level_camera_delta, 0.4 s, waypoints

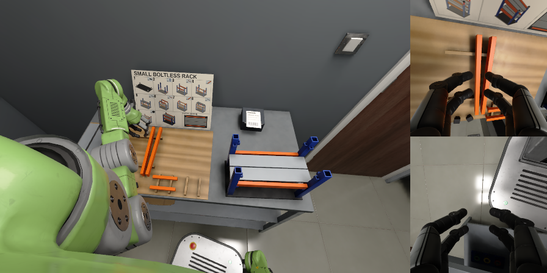R 251 1108 -29, 19 98 -8, -98 19 2, 40, tips 18 -28 147, 18 28 147, -18 28 147, -18 -28 147. L -301 680 502, 20 98 -2, 98 -20 -2, 20, tips 18 18 147, 18 -18 146, -18 -18 147, -18 18 146. Base. Head 20 55. Camera 1625, 0 82 57, 100 0 0

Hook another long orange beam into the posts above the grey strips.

R500500500500500500501t500500501i500500500m500500500r500500500 L515581500502501501501t500501500i500500500m500499500r500501501 B500500500
